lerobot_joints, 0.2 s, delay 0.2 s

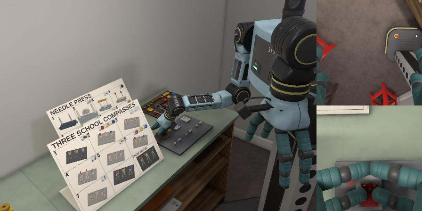R joints 0 -4 -7 96 -30 -80 150, 471 -261 42, 31 -39 -86, -79 -62 0, 0, tips 19 -6 109, 19 7 109, -19 11 110, -19 -11 110. L joints 20 120 -6 105 -58 97 -80, 352 449 468, 0 0 -100, 0 -100 0, 112, tips 19 66 131, 19 -66 131, -19 -66 131, -19 66 131. Torso joints 793. Base. Camera 622 794 814, -12 -85 -51, -98 17 -5
{"right_j1.pos": 0.0, "right_j2.pos": -3.9, "right_j3.pos": -7.2, "right_j4.pos": 95.7, "right_j5.pos": -29.6, "right_j6.pos": -80.2, "right_j7.pos": 149.6, "right_grip.pos": 0, "right_thumb_x.pos": 18.6, "right_thumb_y.pos": -6.0, "right_thumb_z.pos": 108.7, "right_index_x.pos": 18.6, "right_index_y.pos": 7.2, "right_index_z.pos": 108.9, "right_middle_x.pos": -18.6, "right_middle_y.pos": 10.8, "right_middle_z.pos": 110.4, "right_ring_x.pos": -18.6, "right_ring_y.pos": -10.9, "right_ring_z.pos": 110.3, "left_j1.pos": 20.0, "left_j2.pos": 119.9, "left_j3.pos": -6.1, "left_j4.pos": 104.9, "left_j5.pos": -58.5, "left_j6.pos": 97.2, "left_j7.pos": -80.1, "left_grip.pos": 100, "left_thumb_x.pos": 18.6, "left_thumb_y.pos": 66.1, "left_thumb_z.pos": 131.1, "left_index_x.pos": 18.6, "left_index_y.pos": -66.1, "left_index_z.pos": 131.0, "left_middle_x.pos": -18.6, "left_middle_y.pos": -66.1, "left_middle_z.pos": 131.0, "left_ring_x.pos": -18.6, "left_ring_y.pos": 66.1, "left_ring_z.pos": 131.0, "t1.pos": 793.2, "forward.pos": 0.0, "left.pos": 0.0, "turn_left.pos": 0.0}

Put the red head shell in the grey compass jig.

{"right_j1.pos": -0.7, "right_j2.pos": -3.8, "right_j3.pos": -7.3, "right_j4.pos": 95.5, "right_j5.pos": -29.5, "right_j6.pos": -79.3, "right_j7.pos": 149.6, "right_grip.pos": 0, "right_thumb_x.pos": 18.6, "right_thumb_y.pos": -4.9, "right_thumb_z.pos": 107.4, "right_index_x.pos": 18.6, "right_index_y.pos": 6.1, "right_index_z.pos": 107.7, "right_middle_x.pos": -18.6, "right_middle_y.pos": 5.9, "right_middle_z.pos": 107.5, "right_ring_x.pos": -18.6, "right_ring_y.pos": -6.0, "right_ring_z.pos": 107.4, "left_j1.pos": 20.0, "left_j2.pos": 119.9, "left_j3.pos": -6.1, "left_j4.pos": 104.9, "left_j5.pos": -58.5, "left_j6.pos": 97.2, "left_j7.pos": -80.0, "left_grip.pos": 100, "left_thumb_x.pos": 18.6, "left_thumb_y.pos": 66.1, "left_thumb_z.pos": 131.1, "left_index_x.pos": 18.6, "left_index_y.pos": -66.1, "left_index_z.pos": 131.0, "left_middle_x.pos": -18.6, "left_middle_y.pos": -66.1, "left_middle_z.pos": 131.0, "left_ring_x.pos": -18.6, "left_ring_y.pos": 66.1, "left_ring_z.pos": 131.0, "t1.pos": 793.2, "forward.pos": 0.0, "left.pos": 0.1, "turn_left.pos": 0.0}
